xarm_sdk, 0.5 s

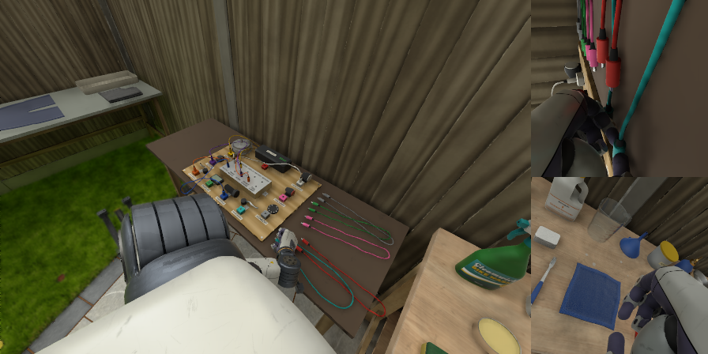R 392 -471 1202, 0 0 -100, 100 0 0, 6, tips 18 32 106, 18 62 108, 7 44 74, -10 40 66, -22 39 59. L 355 406 802, -15 75 -64, -98 -20 -1, 2, tips 17 -34 105, 18 -59 107, 6 -43 74, -10 -40 66, -22 -40 59. Base. Head 58 43. Camera 93 70 1559, 38 62 -69, 85 -52 0
right.set_servo_cartesian([392.4, -471.1, 1202.2, -179.8, 0.1, 89.9])
right.set_gripper_position(57)
right.move_thumb(18.1, 31.5, 106.2)
right.move_index(18.2, 62.4, 107.9)
right.move_middle(6.6, 43.5, 73.9)
right.move_ring(-9.8, 40.3, 66.0)
right.move_little(-21.5, 39.5, 59.4)
left.set_servo_cartesian([355.2, 406.0, 802.3, -179.5, 50.3, -78.1])
left.set_gripper_position(14)
left.move_thumb(17.4, -34.2, 105.5)
left.move_index(18.3, -58.5, 107.4)
left.move_middle(6.2, -43.0, 73.8)
left.move_ring(-9.7, -40.1, 65.7)
left.move_little(-21.5, -39.6, 59.2)
base.move(0.0, 0.0, 0.0)
head.move(58.4, 43.5)

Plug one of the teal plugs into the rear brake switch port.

right.set_servo_cartesian([392.6, -470.5, 1202.5, -179.7, 0.2, 89.9])
right.set_gripper_position(59)
right.move_thumb(18.0, 31.3, 106.3)
right.move_index(18.2, 62.0, 107.4)
right.move_middle(6.6, 43.9, 73.6)
right.move_ring(-9.8, 40.2, 65.6)
right.move_little(-21.5, 39.5, 59.2)
left.set_servo_cartesian([353.2, 405.3, 808.7, -180.1, 50.1, -78.6])
left.set_gripper_position(0)
left.move_thumb(21.4, -62.2, 86.5)
left.move_index(24.5, -32.2, 85.7)
left.move_middle(6.3, -43.1, 68.6)
left.move_ring(-9.7, -40.0, 60.4)
left.move_little(-20.6, -40.6, 55.2)
base.move(-0.1, 0.0, 0.0)
head.move(58.3, 43.5)
